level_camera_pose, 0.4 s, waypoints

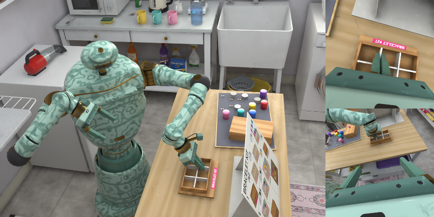R -309 912 1082, 77 62 -15, -21 3 -98, 110. L 78 1111 1020, 56 82 -13, -22 -1 -97, 3. Base. Camera 2013, -5 61 79, 100 8 0
R423728521577562485479503402110 L520778505556582487478499403003 B500500500

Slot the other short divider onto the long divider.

L520780505556582487478499403000
